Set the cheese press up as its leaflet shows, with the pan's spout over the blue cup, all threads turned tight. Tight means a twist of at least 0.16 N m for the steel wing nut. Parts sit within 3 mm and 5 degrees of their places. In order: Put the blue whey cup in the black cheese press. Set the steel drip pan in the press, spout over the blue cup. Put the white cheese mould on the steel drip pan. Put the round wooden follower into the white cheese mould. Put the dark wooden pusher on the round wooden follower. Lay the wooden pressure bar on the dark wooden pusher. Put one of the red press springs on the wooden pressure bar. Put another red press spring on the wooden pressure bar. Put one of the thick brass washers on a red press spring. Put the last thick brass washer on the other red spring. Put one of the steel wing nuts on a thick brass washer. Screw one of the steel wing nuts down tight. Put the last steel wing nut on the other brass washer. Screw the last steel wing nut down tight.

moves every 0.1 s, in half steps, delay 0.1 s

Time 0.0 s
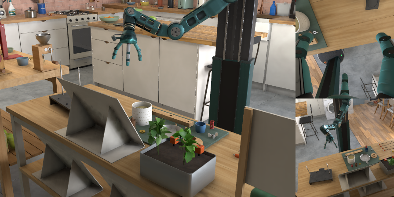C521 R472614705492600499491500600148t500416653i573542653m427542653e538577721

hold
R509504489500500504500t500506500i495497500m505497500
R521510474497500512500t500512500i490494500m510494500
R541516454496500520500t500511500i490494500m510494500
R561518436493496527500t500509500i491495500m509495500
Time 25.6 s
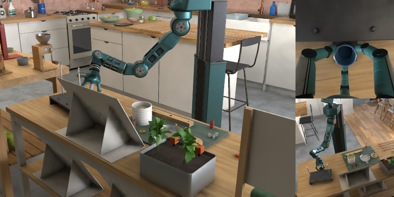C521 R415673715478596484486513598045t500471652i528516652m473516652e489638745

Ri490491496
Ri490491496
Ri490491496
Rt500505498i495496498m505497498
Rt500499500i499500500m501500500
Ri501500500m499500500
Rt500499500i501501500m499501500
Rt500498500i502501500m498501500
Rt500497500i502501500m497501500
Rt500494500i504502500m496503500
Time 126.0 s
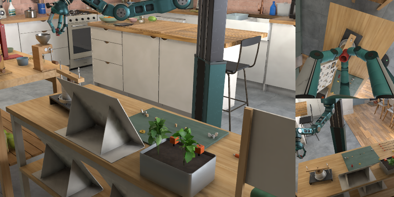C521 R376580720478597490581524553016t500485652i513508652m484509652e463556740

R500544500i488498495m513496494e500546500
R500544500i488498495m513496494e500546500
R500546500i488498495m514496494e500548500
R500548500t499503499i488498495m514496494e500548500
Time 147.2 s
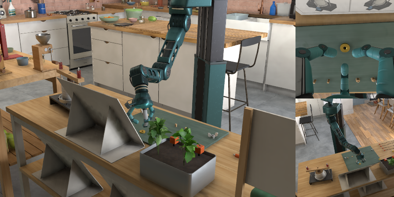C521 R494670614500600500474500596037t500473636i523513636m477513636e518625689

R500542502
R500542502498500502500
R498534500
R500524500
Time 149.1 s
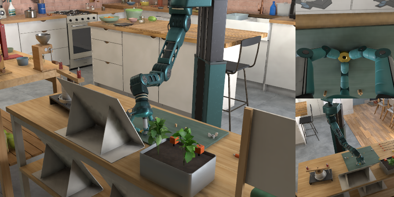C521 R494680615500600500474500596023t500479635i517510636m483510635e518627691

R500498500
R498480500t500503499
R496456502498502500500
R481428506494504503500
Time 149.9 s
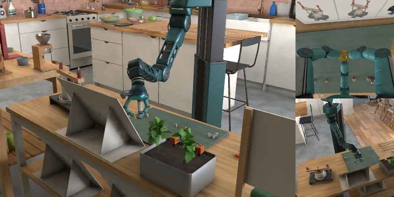C521 R485657618493599486480513597022t500479636i516509635m484509635e516630695

R452424533468514515500
R452430533468512517500
R452432535470512517500
R449430539472514517500
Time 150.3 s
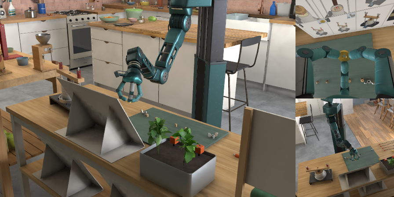C521 R475641625480591465487533593022t500479636i516509635m484509635e514636703

R443430544474516517500
R438430549481518512500
R434430553489520507500
R430430555500520498500
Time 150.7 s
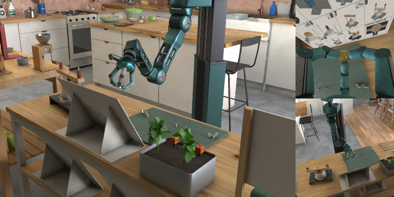C521 R462626635467583455495546589022t500479636i516509635m484509635e510636708

R427438556511520489500
R427446556520520482500
R430454555523520478500
R432462553525520477500
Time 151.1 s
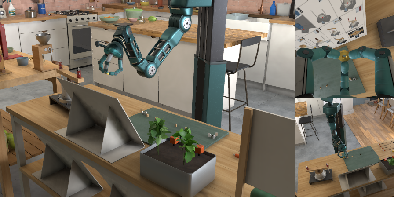C521 R447615647471591470512535593022t500479636i516509635m484509635e495623705

R434468553525518477500
R432474555523518474500i496496497m504496497
R427482558521520474500i496496497m504496497
R420492564519522476500i496496497m504496497
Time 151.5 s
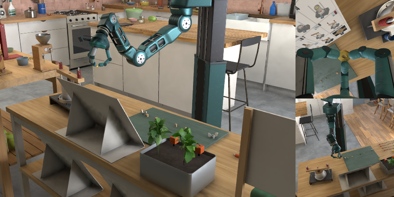C521 R433610659486598489530515594022t500479636i516509635m484509635e481606705

R416502567516522480500i496496497m504496497
R418512565512520483500i496496497m504496497
R423522558507518489500i496496497m504496497
R441526544505514494500t500504497i496496497m504496497
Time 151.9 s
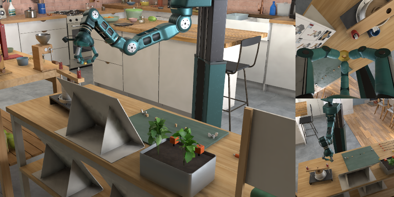C521 R416612673499600499545501589022t500479636i516509635m484509635e472594712

R461524528502508500500i496496497m504496497
R481514512i496496497m504496497
Ri496496497m504496497
R500502498t500504498i496496497m504496498
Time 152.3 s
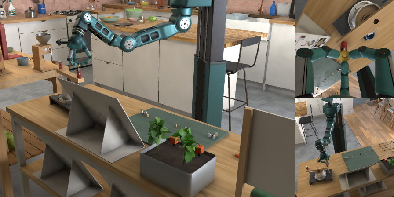C521 R411615677500600500548500588022t500479636i516509635m484509635e471593715

Ri496496497m504496498
Ri496496497m504496497
Ri496496497m504496497
R500504500500500498500i496496497m504496497
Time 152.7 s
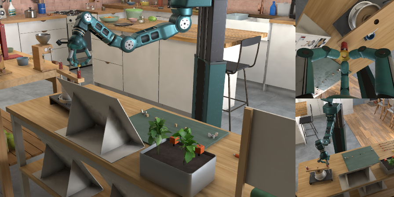C521 R411615677499600500548500588022t500479636i516509635m484509636e471593715

R500510500498500498500i496496497m504496497
R500518500498500498500i496496497m504496497
R500522502498500498500i496495497m504496497
R500522502i496495497m504496497
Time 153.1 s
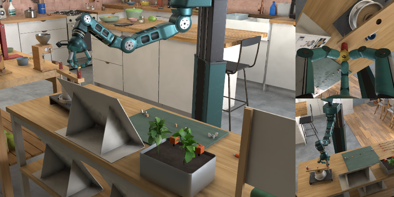C521 R411619677501600499548500588022t500479636i516509635m484509636e471595715

R500516500i496495497m503496497
R500510500i496495497m503496497
Ri496495497m503496497
Rt500504497i496495497m503496497
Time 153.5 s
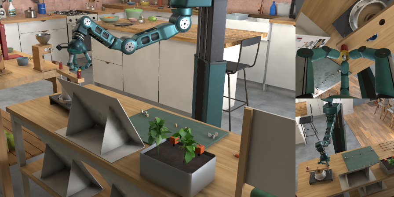C521 R411621677501600499548500588022t500479636i516509636m484509635e471596716

Ri496495497m503496497
Ri496495497m503496497
Rt500502499i498498499m502498499
Rt500500501i499500500m500500501
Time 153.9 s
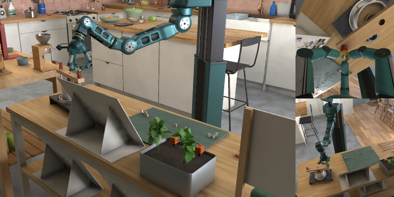C521 R411621677501600499548500588022t500479636i516509636m484509635e471596716

Rt500499500i501501500m499501500
Rt500498500i502501500m498501500
Rt500497500i503502500m497502500
Rt500495500i505503500m495503500
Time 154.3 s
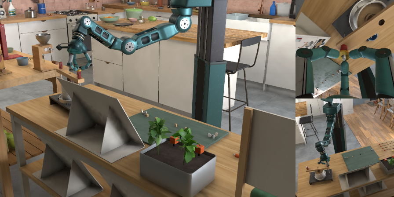C521 R411621677501600499548500588026t500477636i518510636m482510636e471596716

hold
Ri504502501m496502501
hold
Rt500500501
R500494500500500502500t500499501i501501500m499501500
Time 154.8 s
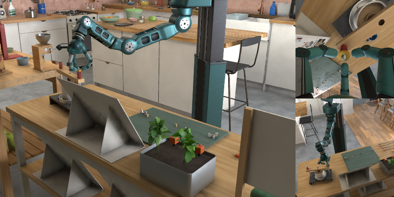C521 R411621677501600499548500588036t500473636i522513636m478513636e471596716

R502482500498502504500
R502472500493504509500
R502470500488506519500
R504474502485508525500
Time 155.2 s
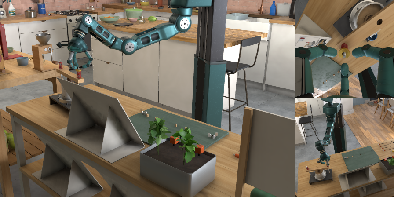C521 R411617677496600495549506587038t500473637i523513636m477513636e472599716

R504478502485510526500
R502478502485510528500
R502478500483510528500
R504478500483508526500
